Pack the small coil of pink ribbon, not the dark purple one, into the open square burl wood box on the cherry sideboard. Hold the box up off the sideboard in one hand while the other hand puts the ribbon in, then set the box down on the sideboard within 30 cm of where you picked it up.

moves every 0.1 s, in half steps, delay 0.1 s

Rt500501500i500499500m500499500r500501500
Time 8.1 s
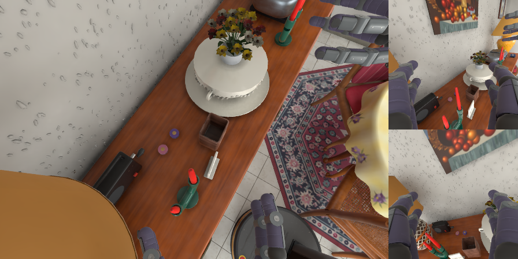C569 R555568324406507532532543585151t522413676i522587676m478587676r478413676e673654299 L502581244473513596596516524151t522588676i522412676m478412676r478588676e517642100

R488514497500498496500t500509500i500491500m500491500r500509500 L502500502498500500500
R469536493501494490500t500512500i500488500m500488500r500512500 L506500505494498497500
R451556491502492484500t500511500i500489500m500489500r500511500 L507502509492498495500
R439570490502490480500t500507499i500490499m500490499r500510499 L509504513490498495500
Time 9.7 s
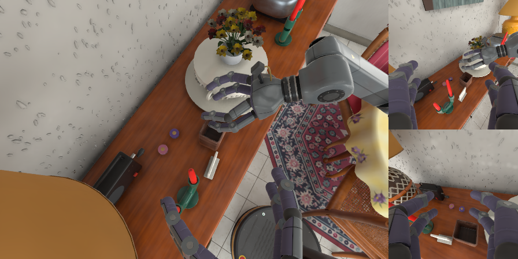C569 R507627314413549505515519597080t522447676i522547676m478547676r478453676e661643311 L510584253472541587596511526151t522588676i522412676m478412676r478588676e503630121

R433578485507484487500t500510499i500491499m500491499r500509499 L509502513488498495500
R433578485507484489500t500502500i500506500m500506500r500494500 L509502511488498495500
R433578485507482489500 L511502511490498495500
R433578485507482487500 L511502513491496493500
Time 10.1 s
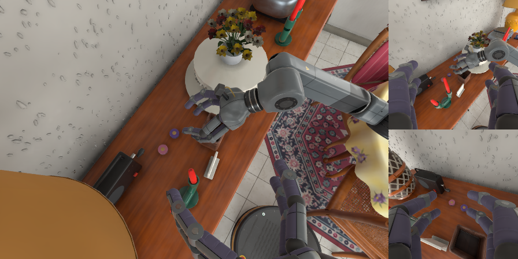C569 R492645311418557497505512599068t522455676i522542676m478542676r478458676e646647310 L511585255473549583596509526151t522588676i522412676m478412676r478588676e500626128

R433578485507484487500 L511502513491496493500
R433578485507484489500e430514479 L509504513488498495500
R433580483509484489500e428512475 L509502513488498495500
R433580483509484489500e426506475 L509502513490498495500
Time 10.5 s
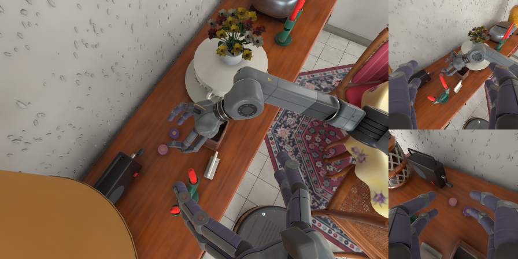C569 R478663307425566490493507599074t522454676i522546676m478546676r478454676e631649307 L513586258473557578596507528151t522588676i522412676m478412676r478588676e499621135

R437574486509484489500e428500475 L511502511490498495500
R441568486509486491500 L509504511490498495500
R449558487507488493500 L507500509492498495500
R459548488505490492500 L505502507494498497500
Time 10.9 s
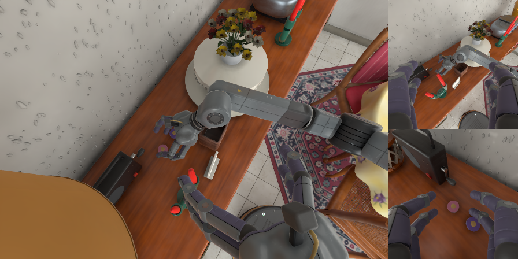C569 R463681304433573485480501598074t522454676i522546676m478547676r478453676e612649300 L515587261474564573595505530151t522588676i522412676m478412676r478588676e498617143

R475528491505494494500 L506500505496500498500
R490510497
hold
R502500498500500502500
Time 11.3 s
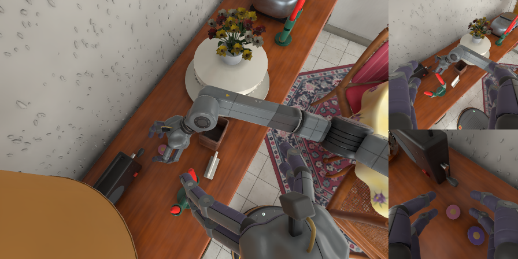C569 R460685303435575485477500597074t522454676i522547676m478547676r478453676e607648298 L516587262475565571595504530151t522588676i522412676m478412676r478588676e497616145

hold
R500500500t500501500i500499500m500499500r500501500
R498500502t500505500i500495500m500495500r500505500
R498506500 L500500500
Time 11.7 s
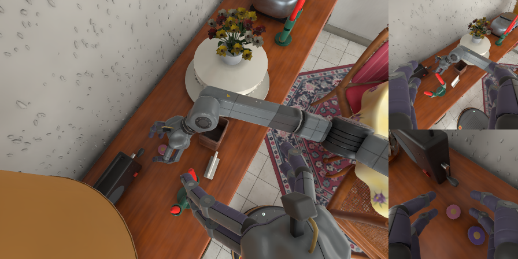C569 R460685303435574485477500597073t522454676i522546676m478546676r478454676e608648298 L516587262475565571595504530151t522588676i522412676m478412676r478588676e497616145

R498508500t500505500i500495500m500495500r500505500
R498510500t500505500i500495500m500495500r500505500
R498508500t500505500i500495500m500495500r500505500
R498510498t500502500i500498500m500498500r500502500
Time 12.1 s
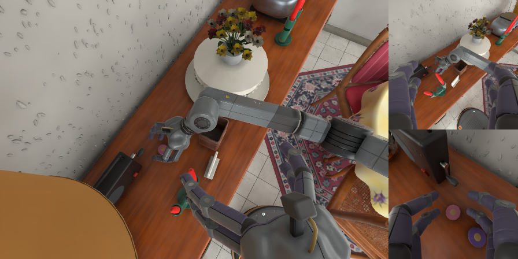C569 R460687303435574485477500597060t522461676i522540676m478540676r478460676e607649298 L516587262475565571595504530151t522588676i522412676m478412676r478588676e497616145

R498510498t500505499i500493499m500493499r500507499
R498510498t500501500i500499500m500499500r500501500
R498508500t500504499i500495499m500495499r500505499
R500508500t500499501i500501501m500501501r500499501
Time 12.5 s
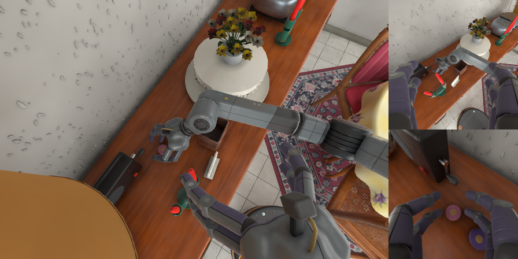C569 R459690303435574485477500597052t522464676i522536675m478536675r478464675e607649297 L516587262475565571595504530151t522588676i522412676m478412676r478588676e497616145

R500508500t500499500
R500510500
R500508500
R500508498
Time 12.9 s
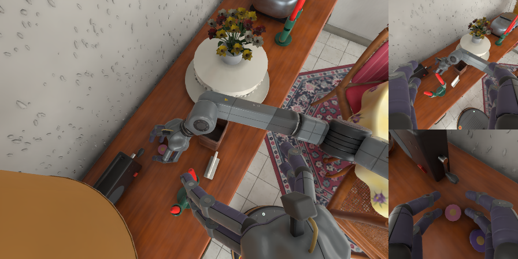C569 R459691303435574485477500597054t522464676i522536676m478536676r478464676e607649297 L516587262475565571595504530151t522588676i522412676m478412676r478588676e497616145

R500512500
R500516500
R500500500r500499500
hold
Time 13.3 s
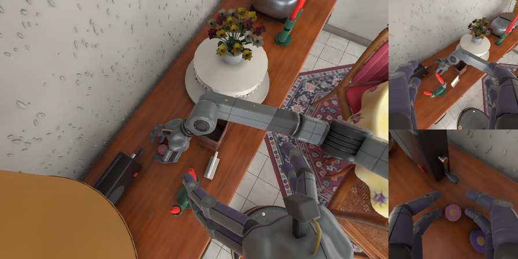C569 R459691303435574485477500597054t522464676i522536676m478537676r478464676e607650296 L517587261475565572595504530151t522588676i522412676m478412676r478588676e497616145

hold
hold
hold
Rm500501500
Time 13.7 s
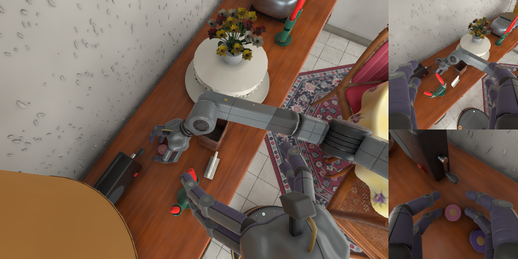C569 R459691303435574485477500597054t522464676i522536676m478536676r478463676e607649297 L516587262475565571595504530151t522588676i522412676m478412676r478588676e497616145

Rt500507500i500492500m500492500r500508500 L502502502
Rt500501500i500497499m500497499r500502500 L503504508498498500500
Rt500505499i500492498m500492498r500507498 L507508513496496498500
Rt500509498i500487497m500487497r500513497 L509508515498496498500
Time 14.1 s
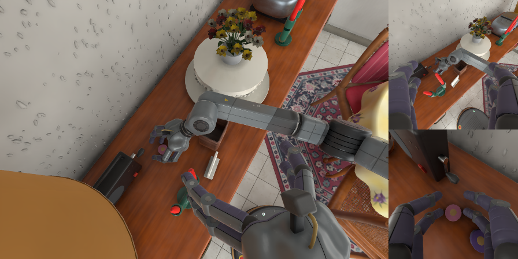C569 R459692303435574485477500597045t522467676i522531675m478531675r478467676e607649297 L517588263474566570595504531151t522588676i522412676m478412676r478588676e497615147

Rt500512497i500484496m500484496r500516496 L509508513498496498500
Rr500513497 L507506511498496500500
Rt500506499i500492498m500487497r500513497 L507508511498496500500
Rt500503500 L507508513496496498500
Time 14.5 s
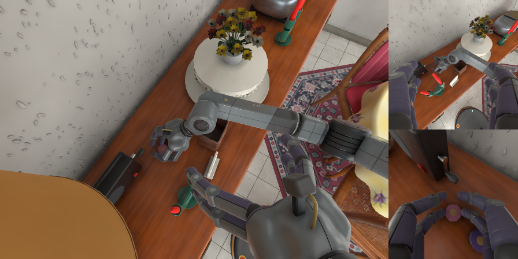C569 R459692303435574485477500597019t522478673i522517672m478526674r478473674e607649297 L518589265473567569594504534151t522588676i522412676m478412676r478588676e498614149

R502490500 L512520523496492496500
R504474502i500500501m500488497r500512497 L518544546494484495500
R509450511498504500500t500494503i500512504m500500501r500501501 L520564560490478495500
R520426520494510499500 L516570562492478495500e518508560
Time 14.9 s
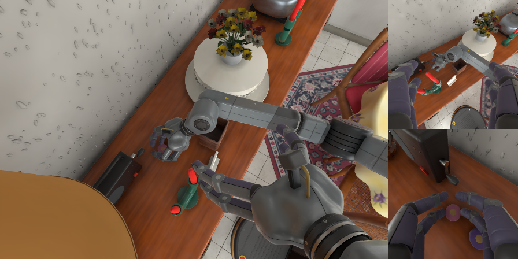C569 R460686303435574485478500598018t522480674i522516673m478526675r478473675e608648298 L521599274468572561590502544151t522588676i522412676m478412676r478588676e499613159

R527414529492514499500i500509503m500500501r500502501 L511570555494480495500
R529410529492514499500 L507570547494480495500
R529408529492516499500t500499500r500504500 L502568544494480495500e511496533
R531410531490518497500m500497500e514478521 L497568546494482495500e509486531
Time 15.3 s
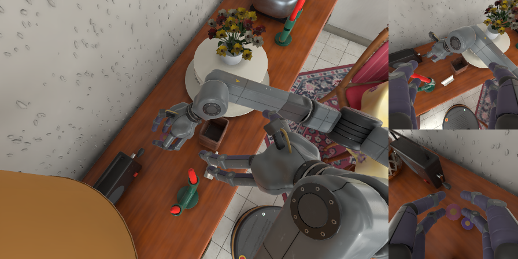C569 R466666310433574489490506599031t522475676i522525676m478528677r478473677e612643305 L522615286462576552582502558151t522588676i522412676m478412676r478588676e503615169

R531414535488518497500e510478519 L495570548494482495500
R529414537488518497500m500496499r500504499e506474519 L495574554495480493500e518496542
R526418539488520497500 L492578558493478491500e520484546
R521424534488520497500m500495499 L490576559491476491500
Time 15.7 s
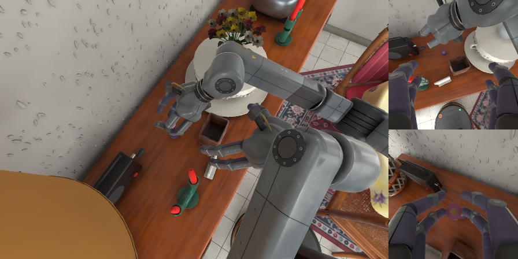C569 R472649317433574492503514599032t522474676i522525676m478528677r478473677e614639308 L521629296458580543573501568151t522588676i522412676m478412676r478588676e505614176

R515432532490518497500m500495499 L490572559491476489500
R510444525492514497500r500505498 L491566555493478489500
R504456519494512497500m500495498 L489556547495482489500
R499468514494510497500m500494498 L490544539495486489500
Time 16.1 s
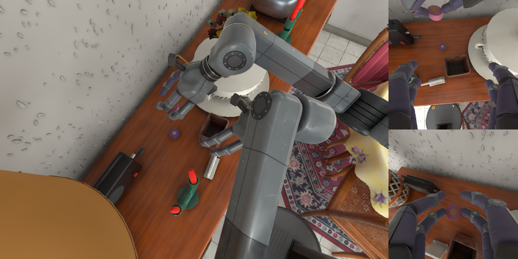C569 R475636324434575495516521597032t522474676i522525676m478527677r478473677e613633311 L519645308458586529560501580151t522588676i522412676m478412676r478588676e513613189

R497480508496506498500 L493530529497490492500
R498490502
Rm500494498r500506498 L500502502
hold
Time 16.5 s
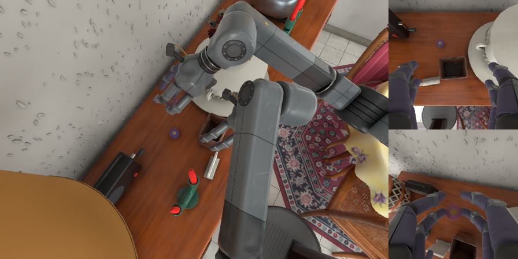C569 R475632326435576495520523595032t522474676i522525676m478527676r478473676e611630312 L517651313461589525554501584151t522588676i522412676m478412676r478588676e518613195

hold
Rm500494498
Rm500493498r500507498
L500502500t500497500i500504500m500504500r500496500
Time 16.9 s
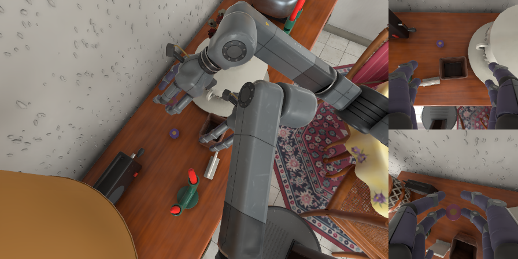C569 R475632325435576495520523595032t522474676i522525676m478526676r478473676e611630312 L517651313461588525555500584151t522588676i522412676m478412676r478588676e518614195

Rm500493499 L498518500t500488500i500512500m500512500r500488500
L496540504500502500500t500488500i500512500m500512500r500488500
L491560507t500490500i500511500m500511500r500489500
Rr500508498 L487570507500502500500t500494500i500511500m500511500r500489500e507534495
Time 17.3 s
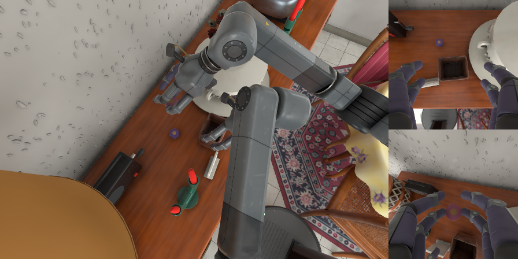C569 R475632325435576495520523595032t522474676i522525676m478527676r478473676e611630312 L516659314461588525555501583130t522575676i522426676m478426676r478574676e518617194

L487572509t500495500i500511500m500511500r500489500
Rm500492498 L487570509t500495500i500511500m500511500r500489500
L489556507t500493500i500511500m500511500r500489500
Rr500508498 L492538503t500492500i500510500m500510500r500490500
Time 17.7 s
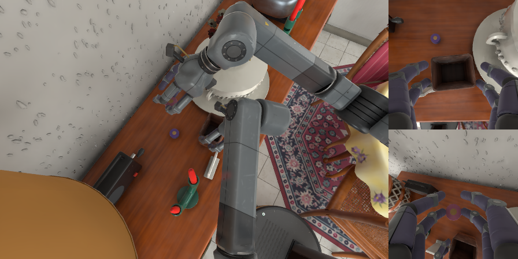C569 R475632326435576495520523595032t522474676i522525676m478527676r478474676e611630312 L514673315461589525556501583112t522569676i522438676m478438676r478563676e520622194

L498518502t500492500i500499500m500504500r500501500
L500506500t500491500m500500499
Rm500491497r500509498 Lt500501500i500503500m500502500r500497500
Lt500497500i500515500m500514500r500485500
